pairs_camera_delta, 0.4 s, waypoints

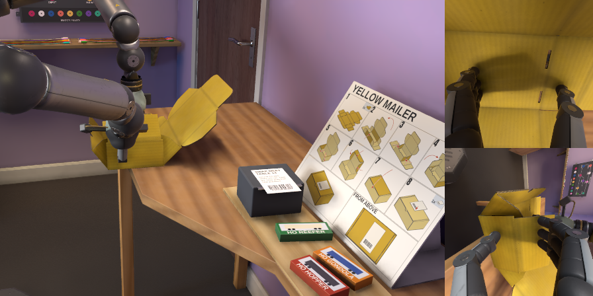R -262 -23 1302, -25 18 95, -10 -98 16, 65, tips 0 -42 145, 23 40 146, 0 41 147, -23 41 146. L -260 -30 1482, -4 93 38, -24 -37 90, 126, tips 0 76 145, 23 -74 147, 0 -74 147, -23 -74 147. Base. Camera 1386, 5 -92 -38

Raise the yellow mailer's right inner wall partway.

R: position x=+2 y=+2 z=-6 rotation rx=+2.6 ry=-0.3 rz=+1.0 grip=-1 thumb thumb_x=+0 thumb_y=+0 thumb_z=+0 index index_x=+0 index_y=+0 index_z=+0 middle middle_x=+0 middle_y=+0 middle_z=+0 ring ring_x=+0 ring_y=+0 ring_z=+1 | L: position x=-5 y=+11 z=+4 rotation rx=+0.1 ry=-0.1 rz=+0.7 grip=-10 thumb thumb_x=+0 thumb_y=-12 thumb_z=+4 index index_x=+0 index_y=+5 index_z=+2 middle middle_x=+0 middle_y=+6 middle_z=+1 ring ring_x=+0 ring_y=+2 ring_z=+1
